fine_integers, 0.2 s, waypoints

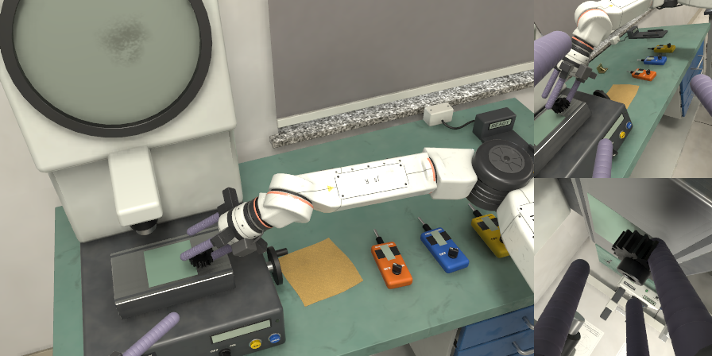R 810 -185 237, 74 33 -58, -53 -24 -81, 58. L 609 78 378, -15 -98 -12, -99 16 -6, 116. Camera 285 349 1048, 40 -63 -66, -87 -48 -7
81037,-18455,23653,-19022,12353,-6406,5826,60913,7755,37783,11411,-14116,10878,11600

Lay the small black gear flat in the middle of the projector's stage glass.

82153,-18155,23521,-18941,12368,-6481,1869,60834,7749,37827,11400,-14131,10889,11600
